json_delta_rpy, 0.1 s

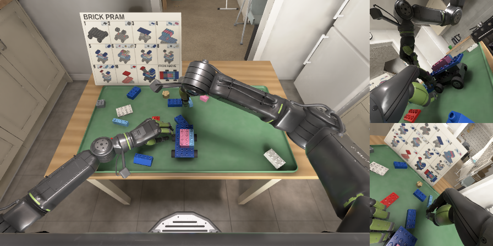R 511 0 127, 1 0 -100, 99 15 0, 0, tips 15 40 125, 19 48 125, 7 44 72, -10 40 64, -21 39 58. L 427 62 34, 35 -61 -71, -35 62 -70, 12, tips 15 -33 124, 24 -61 126, 6 -60 125, -10 -40 66, -22 -39 59. Base. Head 0 55. Camera 95 1 594, 57 0 -82, 0 -100 0

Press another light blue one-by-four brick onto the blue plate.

{"right": {"grip": 0.25, "thumb": {"thumb_x": -0.5, "thumb_y": -25.9, "thumb_z": 0.9}, "index": {"index_x": -0.1, "index_y": 25.2, "index_z": 0.9}, "middle": {"middle_x": 0.0, "middle_y": 0.1, "middle_z": 2.6}, "ring": {"ring_x": 0.0, "ring_y": 0.6, "ring_z": 2.5}, "little": {"little_x": -0.5, "little_y": 0.6, "little_z": 1.6}}, "left": {"grip": 0.12}}
